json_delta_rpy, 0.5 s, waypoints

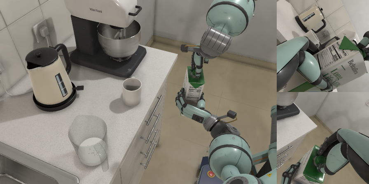R 482 53 204, 0 0 -100, 28 -96 0, 23, tips 12 27 124, 25 63 125, 8 66 126, -10 43 56. L 491 64 98, 43 -90 6, -90 -44 -2, 53, tips 11 0 125, 20 -68 126, 3 -69 126, -13 -70 122. Camera 412 740 761, 28 -64 -71, -92 -40 0

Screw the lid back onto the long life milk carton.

{"right": {"position": {"x": -0.6, "y": 0.2, "z": 1.7}, "rotation": {"roll": 0.2, "pitch": 0.1, "yaw": 30.4}, "grip": 0.44, "thumb": {"thumb_x": 2.0, "thumb_y": -8.8, "thumb_z": -0.4}, "index": {"index_x": -1.1, "index_y": 11.5, "index_z": -0.1}, "middle": {"middle_x": -1.0, "middle_y": 9.6, "middle_z": -1.5}, "ring": {"ring_x": 0.0, "ring_y": -2.8, "ring_z": 8.1}}, "left": {"position": {"x": -0.3, "y": -0.3, "z": 1.1}, "grip": 0.40, "thumb": {"thumb_x": 4.7, "thumb_y": -47.0, "thumb_z": -5.0}, "index": {"index_x": 0.2, "index_y": 28.6, "index_z": -11.6}, "middle": {"middle_x": 1.3, "middle_y": 17.4, "middle_z": -7.5}, "ring": {"ring_x": 1.4, "ring_y": 8.2, "ring_z": -2.5}}}
